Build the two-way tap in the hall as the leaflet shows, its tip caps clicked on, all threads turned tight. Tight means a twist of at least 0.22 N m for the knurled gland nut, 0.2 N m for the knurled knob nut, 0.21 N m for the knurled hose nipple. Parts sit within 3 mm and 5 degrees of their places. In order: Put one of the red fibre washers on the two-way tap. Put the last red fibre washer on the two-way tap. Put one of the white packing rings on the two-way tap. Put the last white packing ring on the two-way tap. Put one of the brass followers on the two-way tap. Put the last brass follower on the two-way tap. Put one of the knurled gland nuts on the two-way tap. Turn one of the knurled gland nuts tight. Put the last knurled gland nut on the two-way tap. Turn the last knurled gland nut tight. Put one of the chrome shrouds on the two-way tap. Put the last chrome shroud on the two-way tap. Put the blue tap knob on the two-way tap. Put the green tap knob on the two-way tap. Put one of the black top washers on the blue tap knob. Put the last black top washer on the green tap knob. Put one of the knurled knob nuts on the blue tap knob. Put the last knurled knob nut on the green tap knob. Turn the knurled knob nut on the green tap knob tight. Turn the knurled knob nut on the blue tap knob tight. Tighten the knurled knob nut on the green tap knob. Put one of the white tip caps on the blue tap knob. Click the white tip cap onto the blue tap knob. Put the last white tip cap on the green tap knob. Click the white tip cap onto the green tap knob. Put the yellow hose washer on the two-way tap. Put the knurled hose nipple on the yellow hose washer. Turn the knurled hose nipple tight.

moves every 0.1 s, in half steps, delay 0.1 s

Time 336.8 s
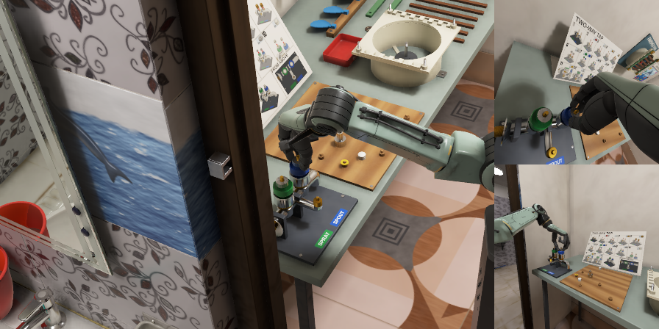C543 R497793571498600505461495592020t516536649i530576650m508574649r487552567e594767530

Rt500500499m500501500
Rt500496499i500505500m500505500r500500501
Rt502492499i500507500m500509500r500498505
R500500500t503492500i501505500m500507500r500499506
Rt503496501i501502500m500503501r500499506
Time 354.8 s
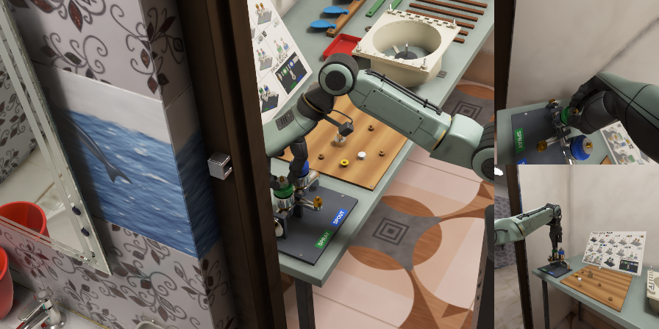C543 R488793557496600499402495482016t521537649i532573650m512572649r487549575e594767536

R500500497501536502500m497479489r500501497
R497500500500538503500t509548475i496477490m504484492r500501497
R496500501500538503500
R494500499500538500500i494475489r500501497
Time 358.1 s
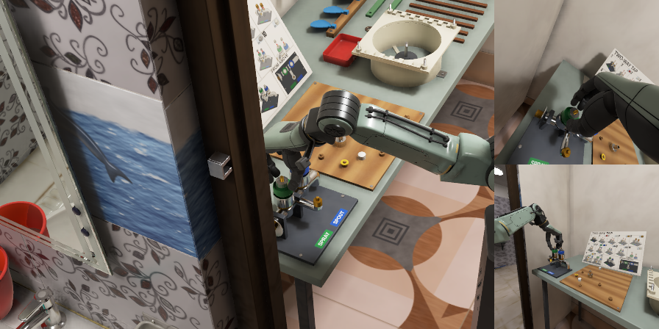C543 R488790556496600503422494562027t519533649i531579650m508579650r487548580e595768530

R504460556499498498500t500501500i500499500m500499500r500500501
R506482582t500503500i500498500m500498500r500501500
R506510600499498498500t499490503i501504501m500504502r500500502
R507528604499496498500m500502501
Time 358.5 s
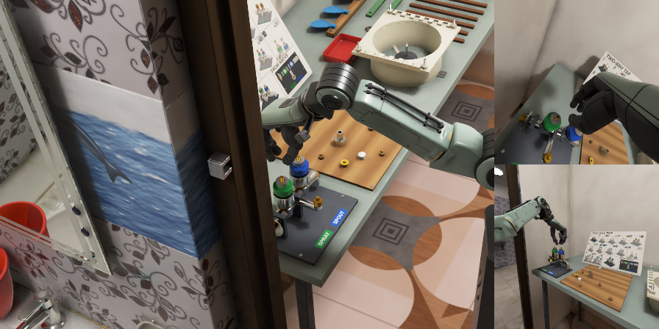C543 R489784570496600503421495561015t520541647i530574649m508575649r487549579e592767534

R508534601
R508536598502496499500
R508538598500496497500
R506538600
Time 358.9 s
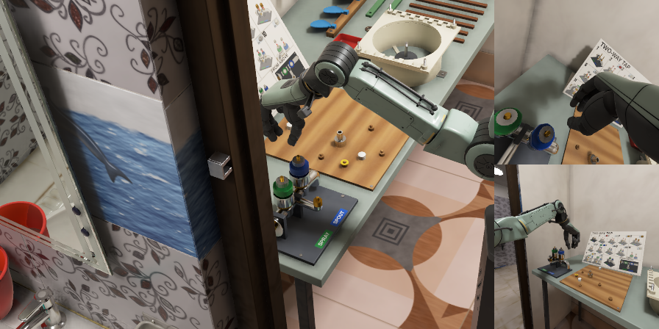C543 R491792593498600501419498559023t519535649i531577650m508577650r487548580e589766541

R506538600500498500500
R508538601500496500500
R508538598500496500500
R508538598502496499500
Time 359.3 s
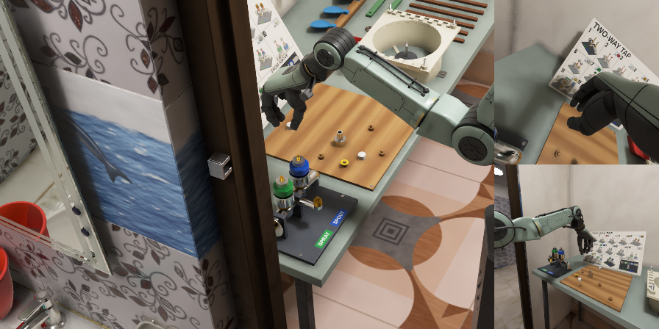C543 R492800613499600500418499557023t519535649i531577650m508577650r487548580e586763548

R507538597502498499500
R504546579
R503554558502498499500
R502550533
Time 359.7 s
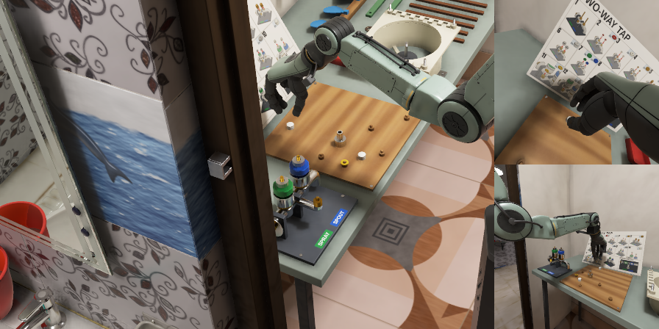C543 R493809633500600499417500556023t519535649i531577650m508577650r487548580e582759560

R501540512
R500526500
hold
hold
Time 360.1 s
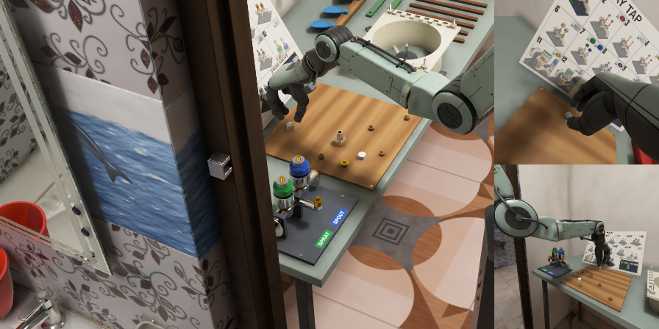C543 R494818638500600500416500555023t519535649i531577650m508577650r487548580e580757563

hold
R499510498
R497520500
R497524500
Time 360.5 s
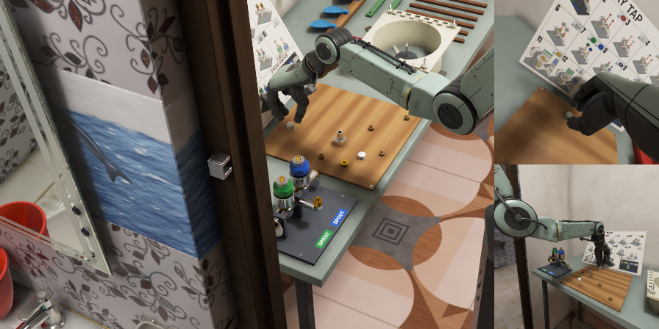C543 R494819638500600500416500555023t519535649i531577650m508577650r487548580e581757563

R500520500
R500516500
R500512500
hold
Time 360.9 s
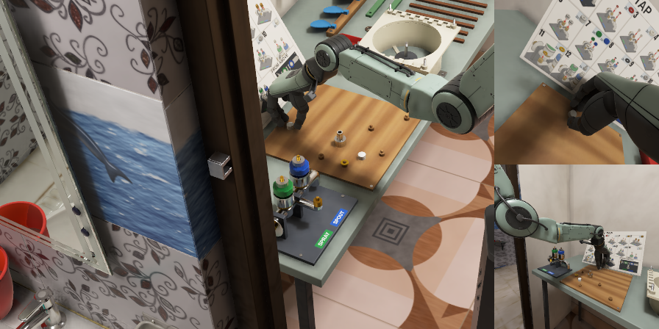C543 R493823638500600500416500555023t519535649i531577650m508577650r487548580e580757563

hold
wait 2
R502500499t500505500i500498500m500497500
R503500500t500506500i500496500m500495500
Rt500506500
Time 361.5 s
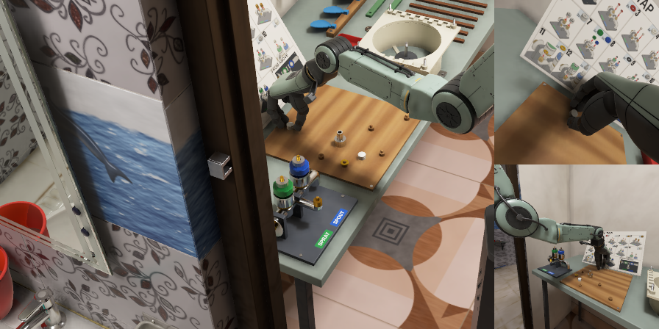C543 R493824637500600500416500555019t519537649i531576650m508576650r487548580e580757563

Rt500505500i500496500m500495500
Rt500505500i500496500m500495500
Rt500499500i500496500m500499500
Rt500503499i499500500m500499499
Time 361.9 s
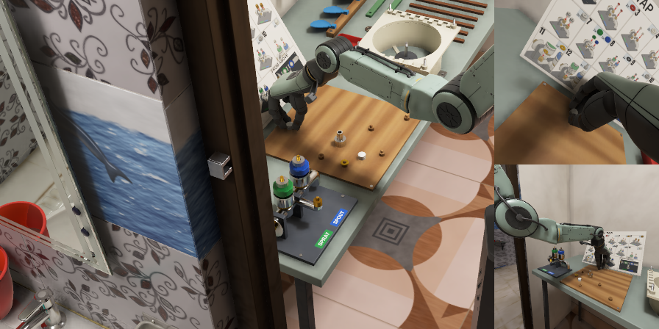C543 R493824638500600500416500555011t519542649i531572650m508571650r487548580e580757563

Rt501508497i499499499m500498498r500501497
Rr500500496
R502498499t500506498m500498499
R502490499t500504499m500497499r500500497
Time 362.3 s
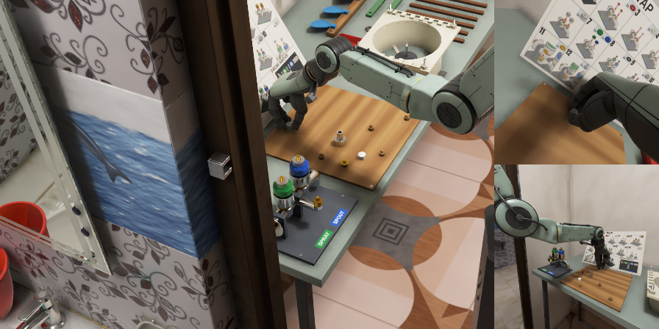C543 R494824638500600500416500555010t520543648i531573650m508571649r487549577e580757563

R500476497i499497499r500500497
R500454490r500500497
R500436480r500501497
R503432453t500505498i500497499
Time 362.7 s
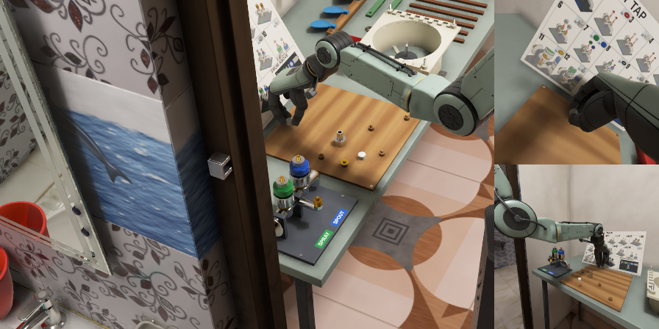C543 R494816636500600501416500555010t520543648i530572650m508571649r487549573e582758561

R505438426t500506498r500501498
R505444412t500507498i500496499m500497499r500501497
R505448409
R504450408497498500500r500501498
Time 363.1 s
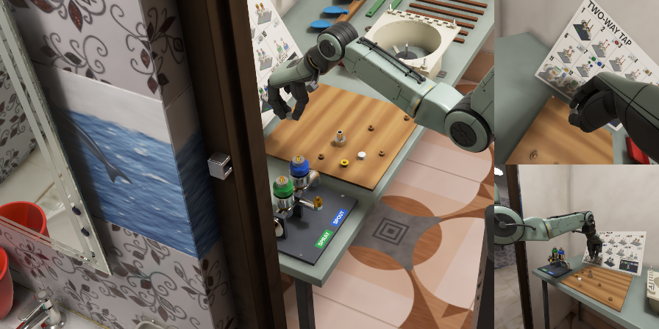C543 R495803620500600501416499555009t520543648i531572650m508571650r487550570e587763550

R505452406
R505452406
R505450406m499496499r500501499
R504452405499498498500
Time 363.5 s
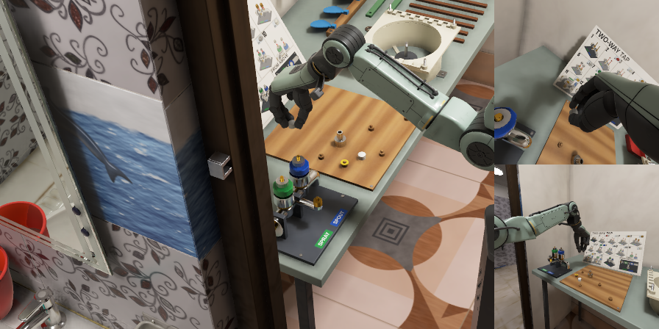C543 R496792599499600501416499554009t519543648i531572650m508571650r487551568e592766541

R503456403
R506466404
R506478411
R504500435
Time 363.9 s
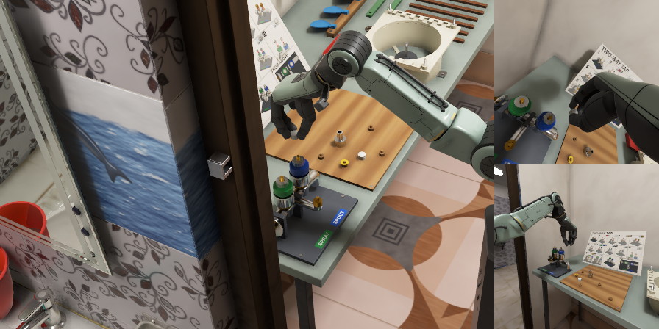C543 R497783578500600501416499554009t519543648i531572650m508570650r487552568e595768535

R501516464
R499516486
hold
hold
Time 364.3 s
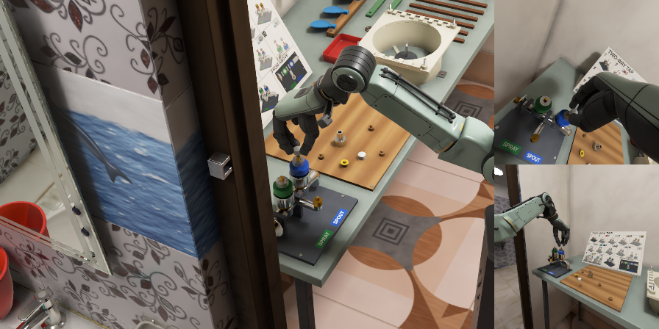C543 R498785571500600501416500554009t519543648i531572650m508570650r487552568e597768533

hold
R502502499
R502506496
R502508496
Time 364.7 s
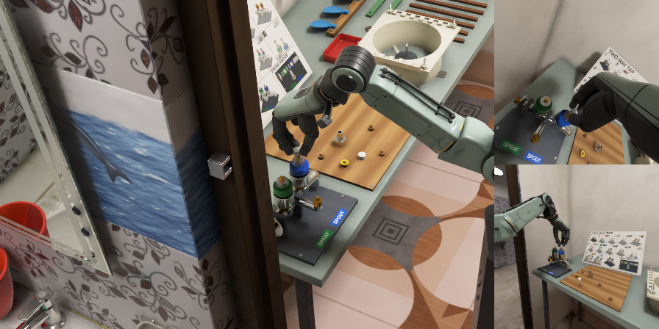C543 R498785571500600500416500554009t519543648i531572650m508570650r487552568e597768533

R500506500
R500506500
R500508500
hold
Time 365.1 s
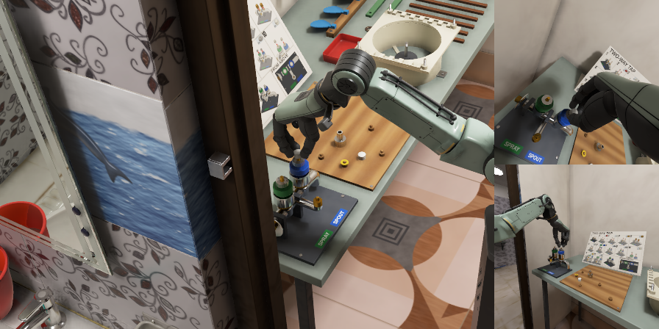C543 R498787571500600500416500554009t519543648i531572650m508570650r487552568e598768533

hold
hold
Rt500503499i499498499m500498499
Rt500499500i500499500m500499500
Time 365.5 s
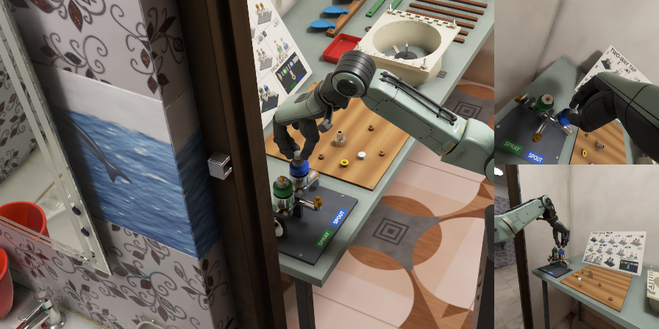C543 R498787571500600500416500554009t519543648i531572650m508570650r487552568e598768533

Ri500501500m500501500
hold
Rt500499500i500502500m500502500
hold
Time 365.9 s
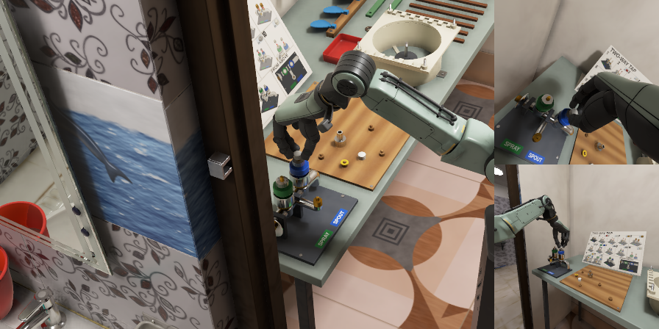C543 R498787571500600500416500554012t519541648i531573650m508572650r487552568e598768533

Rt500495500i500505500m500506500r500500501
Rt500495500r500498505
Rt500495500i500503500r500497508
Rr500497508
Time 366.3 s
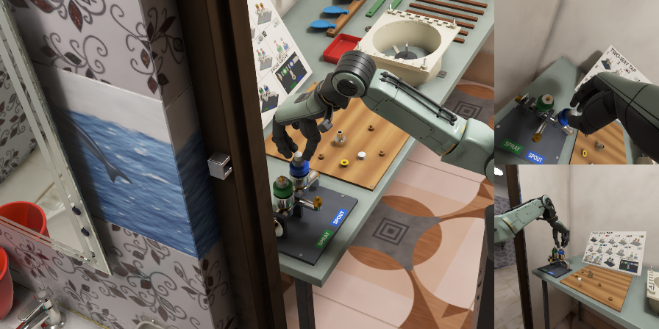C543 R498787571500600500416500554021t519537648i531577650m508577650r487551569e598768533

R500492500r500499506
R500476500r500500504
R489474508m501500500
R469488523
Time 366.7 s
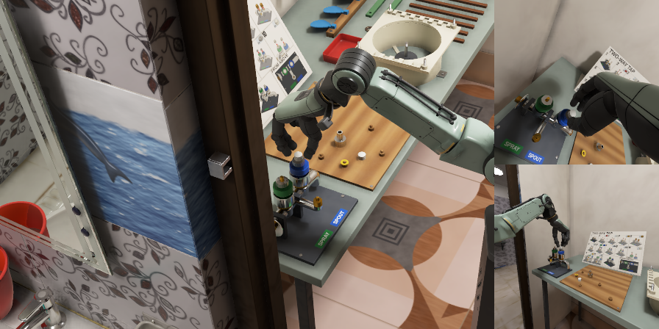C543 R498785571500600500416500554024t519535648i531578650m508578650r487548578e597768533

R466500525
R481504514
R498508504
R504510499
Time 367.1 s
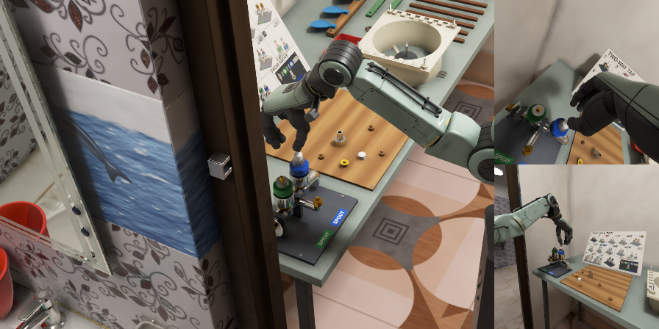C543 R492784575501600500416500553024t519535648i531578650m509578650r487549579e591767536

R502514499
R500520500
R500526500t500499501
R500532500t500498501
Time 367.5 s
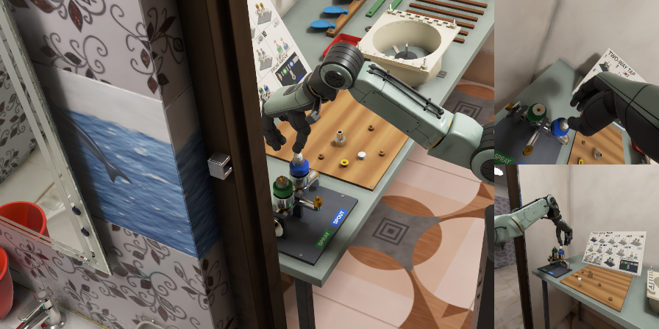C543 R492785575500600500415500553023t519536648i531578650m509578650r487549579e592767536

R501536502t500498501
hold
Rt501497502
Rt501496502
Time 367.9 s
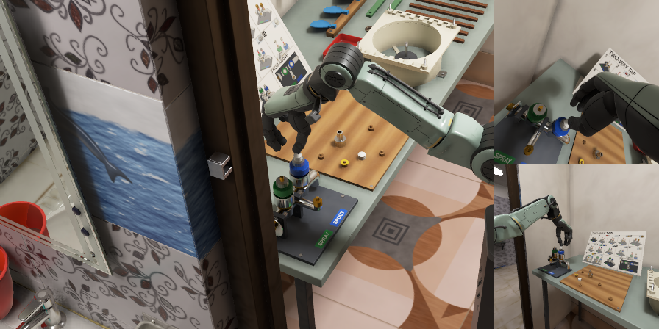C543 R492785574500600499415500553022t519536648i531578650m509578650r487549579e591767536

Rt501496502
R501526502t500500501i500497500m500497500
R501508502t501502500i499499500m500498499
R500496500t501511497i499494498m499493497r500500498
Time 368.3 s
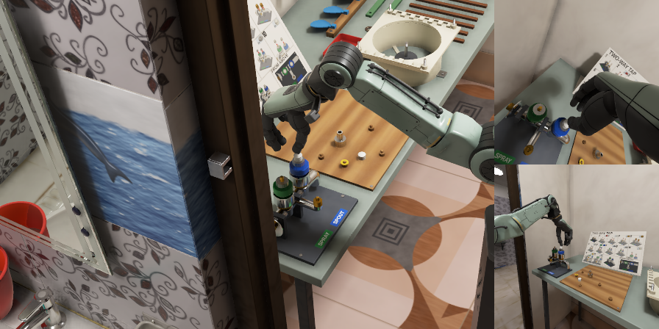C543 R492785575501600499415501553022t519537648i531577650m509577650r487549579e591767536

R500490500t502521493i498490497m499489496r500500496
R511490492
R532494476t501508497m500496499r500500497
R535502477t498483506i501507503m501509504r500500504
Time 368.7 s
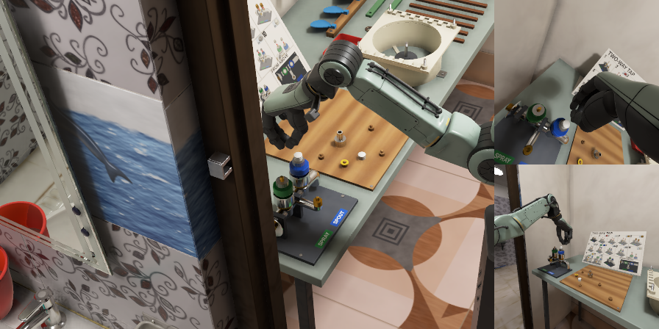C543 R493784574501600500416500554000t521554643i529568647m508566646r487549576e592767535

R517510490
R502518499
R497524500i501502500m500502500r500500501
R499522498
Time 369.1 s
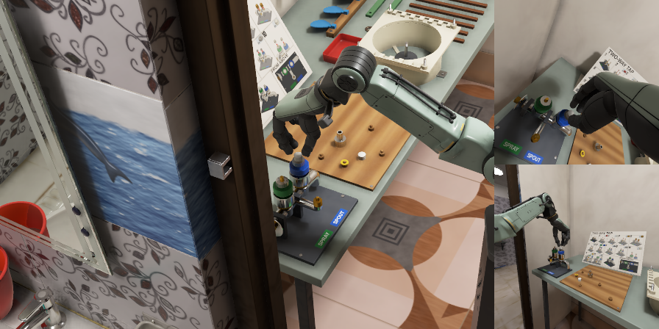C543 R498785571500600500416500554017t519538649i530575650m509575650r487549580e597768533

R502516499
hold
R501504502
hold
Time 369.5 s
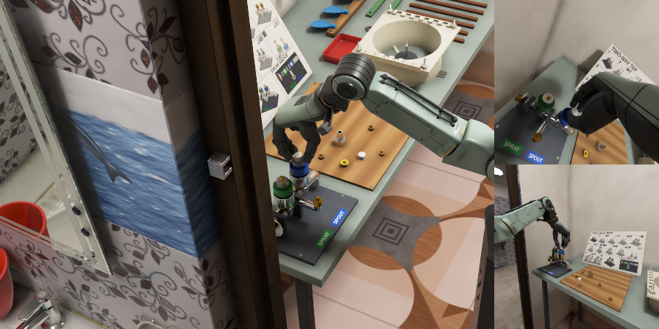C543 R498789571500600500416500554019t519537649i531575650m508575650r487549580e599768533

hold
hold
Rt500505500i500497500m500497500
Rt500507500i500495500m500495500
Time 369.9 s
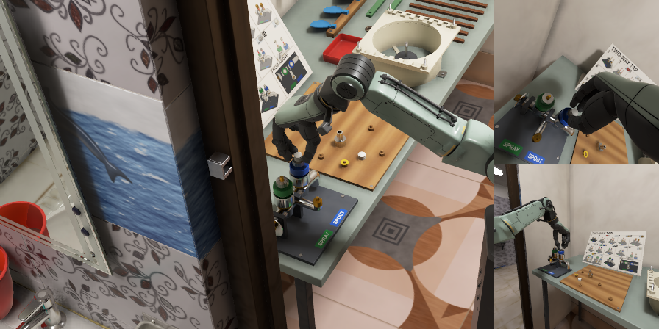C543 R497789571500600500416500554019t519537649i531575650m508575650r487549580e599768533

hold
Rt500501499i500495500m500495500
Ri499500500m500495500
Rt501506498i499499499m500499499
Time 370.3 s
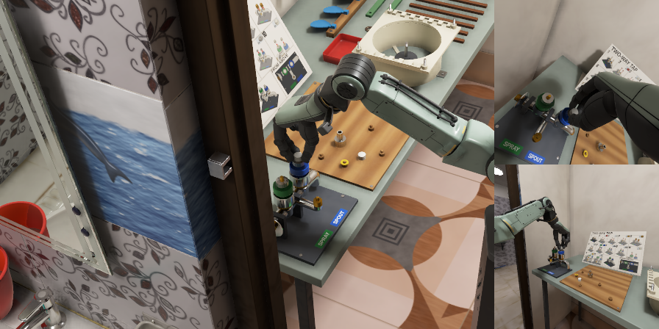C543 R497789571500600500416500554011t519540649i531571650m508570650r487549580e599768533

Rt501511498i499497499m500499499r500500498
Rr500500496
R500498500m499498499
R498492501i499496498m499497498r500500496
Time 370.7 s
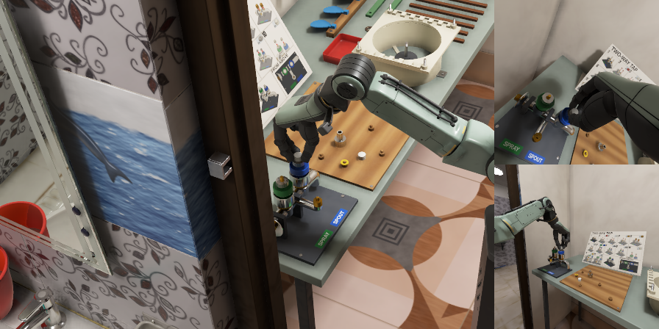C543 R498789571500600500416500554010t519542649i531572650m509570650r487549577e599768533

R497490500i499495498r500500497
Rt501510497r500500497
Rt501512496m500497499r500501497
R500494500i499495498r500501497
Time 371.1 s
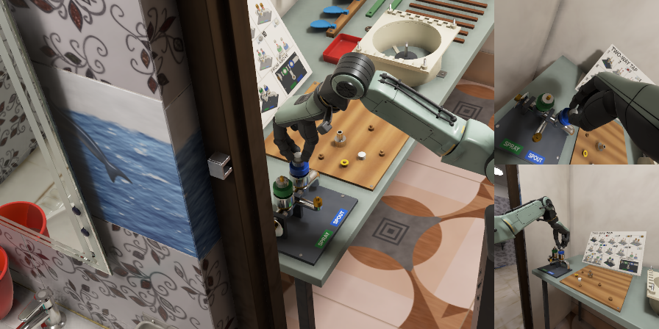C543 R498789571501600500416500554009t519542649i531571650m508569649r487549573e599768533

Rr500501497
Rt501506498i500497499m500498499r500500499
Rt500499500i500500501m500500499r500499502
Ri500501500m500501500
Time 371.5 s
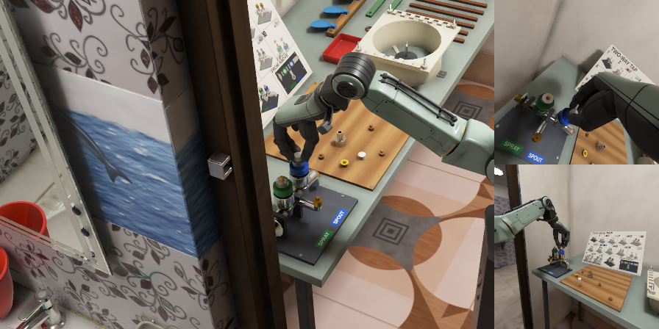C543 R498789571500600500416500554009t519542649i531571650m508570649r487550570e599768533

hold
Rt501500500i500502499m500502500
Rt500499500i500502500
Rt500495500i500505500m500505500
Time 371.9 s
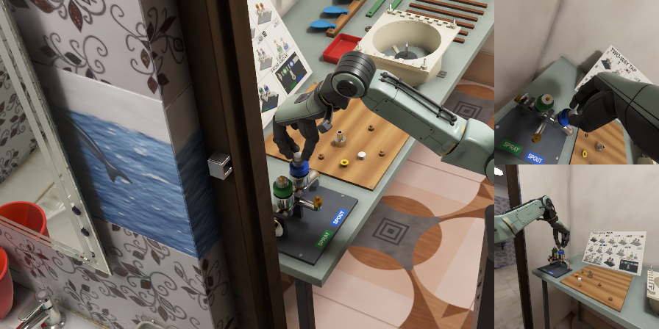C543 R497788571500600500416500554012t519540649i531572650m508571649r487549572e598768533

Rt500492499i500505500m500506500r500500504
Rt501495499i500503500m500504500r500500505
Rt501499500m500502501r500500505
R501492502r500500504
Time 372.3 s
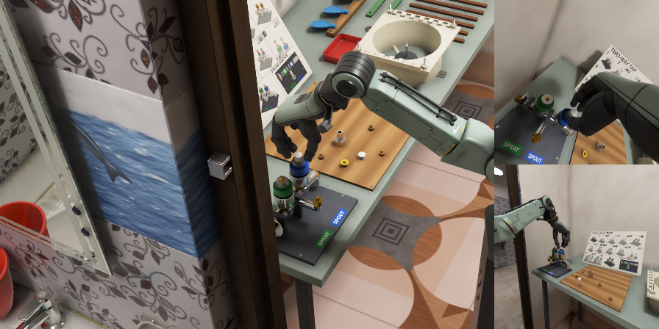C543 R497788571500600500416500554024t519534648i531578650m508577649r487549576e598768533

R502476503
R517472517500498500500
R544484540500494500500
R562504556500492500500
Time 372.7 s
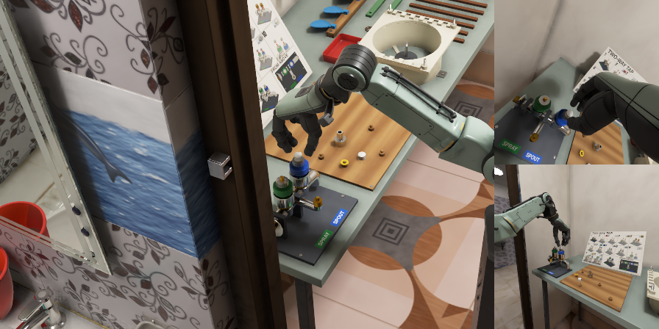C543 R499784573500600500415500553024t519535649i531578650m508577650r487549579e598768534

R569522563500492500500
R569536563500490500500
R566546558500488500500
R560554555500488500500
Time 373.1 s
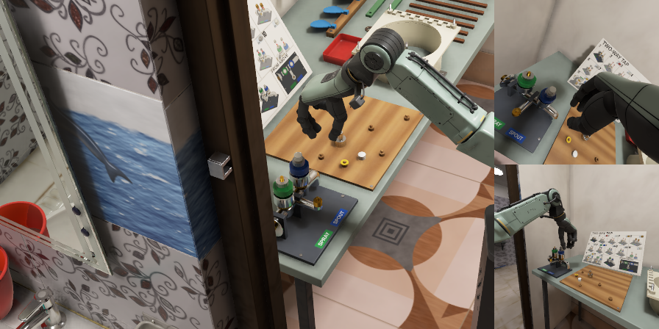C543 R514788586500600500412500547024t520535649i531578650m508577650r487549579e606769533

R558558554502490499500
R556562553502490499500
R554562550500490500500
R544562540502492499500
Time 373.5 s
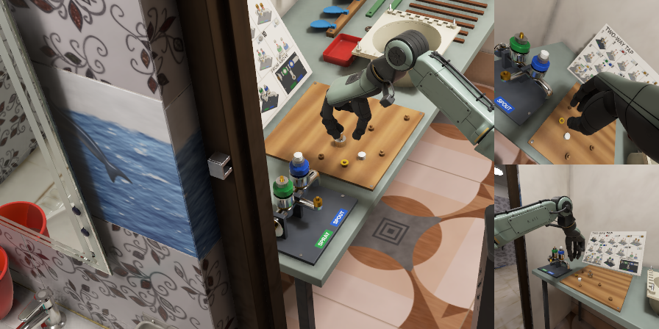C543 R528803600499600500407500538024t520535649i531578650m508577650r487549579e612770530

R530562527502496499500
R516554515
R508542507
R503528500
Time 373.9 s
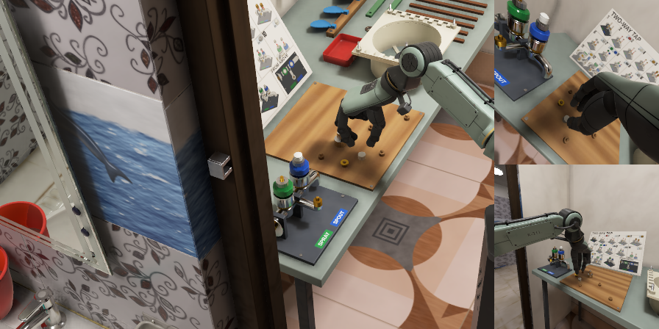C543 R534814605500600500406500535024t520535649i531578650m508577650r487549579e613770529

hold
hold
hold
hold
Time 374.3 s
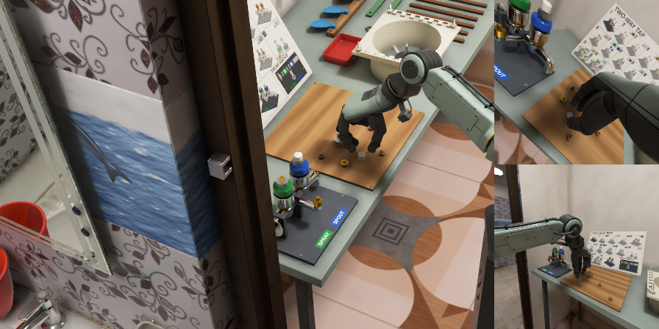C543 R534818605500600500406500535024t520535649i531578650m508577650r487549579e613770529

R498510501
R500520503
R500522503
R500520500
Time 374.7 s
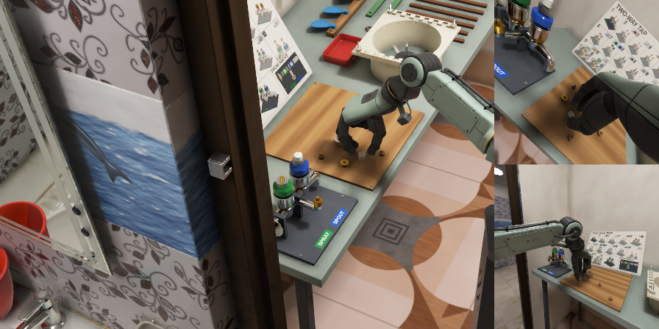C543 R534821605500600500406500535024t520535649i531578650m508577650r487549579e613770529

R500516500
R500510500
R500504500
hold
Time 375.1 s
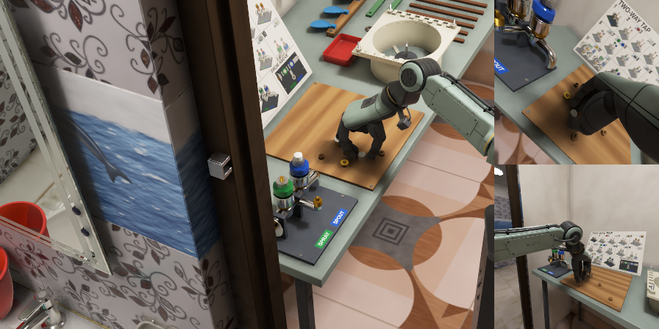C543 R534824606500600500406500535024t520535649i531578650m508577650r487549579e613770529

hold
R500500500
Rt500503500m500498500
R500500500500498500500t500506500i500496501m500495500
Rm500495500
Rt500505500i500495500m500495500
Rt500505500i500493500m500495500
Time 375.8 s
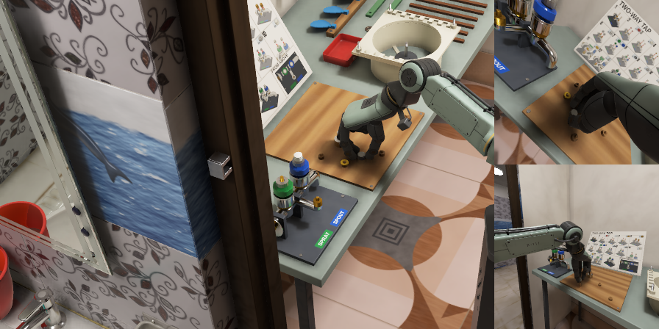C543 R534824605500600500406500534014t520540649i531574651m508573650r487549579e613770529

Rt500505500i500493500m500495500
Rt500502499i500498499m500499499
Rt500506497i499498498m500498498r500500499
Rt501510496i499497498m500496497r500500496
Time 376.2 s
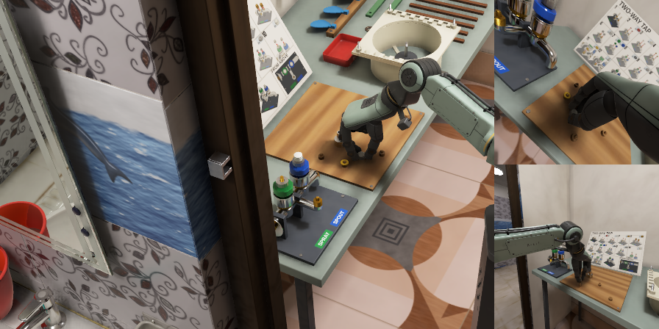C543 R534824605500600500406500534010t520541649i531570650m508570650r487549579e613770529

hold
R500498500t501508498m500496499r500500496
R500490500t500508498r500500497
R500478500r500500497
